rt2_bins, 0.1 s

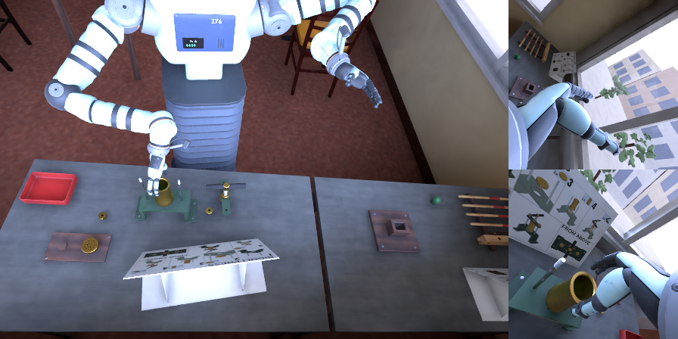R 431 -182 215, 0 0 -100, 91 -42 0, 70, tips 13 -2 104, 20 81 105, 5 81 105. L 456 362 617, 94 -28 17, -33 -88 35, 81, tips 13 10 103, 18 -89 104, 3 -89 105. Base. Camera 954 -74 1094, -52 21 -83, 18 98 13

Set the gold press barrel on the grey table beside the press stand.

0 128 128 122 128 128 128 61 128 130 128 128 126 128 128 126 128 128 128 128 128 128 128 0 128 128 128 128 128 128 128 128 128 128 128 128
